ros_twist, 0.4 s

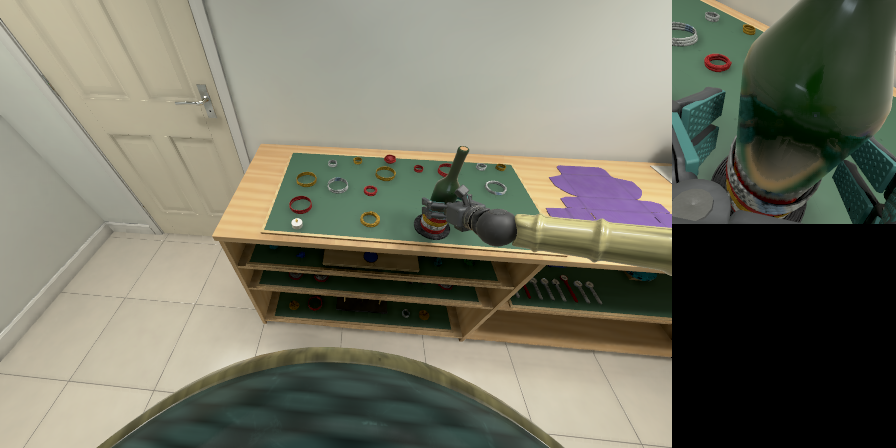R 755 -274 122, 84 27 -46, 31 -95 0, 104. Base. Camera 130 6 686, 67 6 -74, 8 -100 0

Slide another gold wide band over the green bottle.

twist: {linear: {x: -0.178, y: -0.048, z: 0.003}, angular: {x: 0.00, y: 0.00, z: 0.00}}
gripper: {position: 0.104}
cmd_vel: {linear: {x: 0.000, y: 0.000}, angular: {z: 0.000}}
